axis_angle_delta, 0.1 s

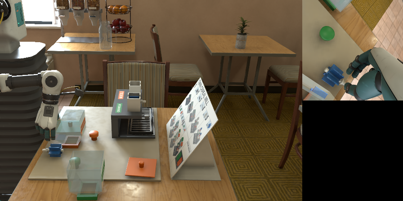R 312 -496 883, -19 36 -91, 1 -93 -37, 17, tips 15 31 124, 24 62 125, 6 63 126, -10 41 66, -21 39 60. Base. Camera 658 -1543 1516, 4 91 -42, 100 -3 2

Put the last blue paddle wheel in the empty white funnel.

position: 0.0 0.0 -3.4; rotation: 0.38 0.08 0.92 0.2; gripper: 1.7; thumb: 0.0 0.0 0.0; middle: 0.0 0.0 0.0; ring: 0.0 0.0 0.0; little: 0.0 0.0 0.0
base: 0.0 0.0 0.0
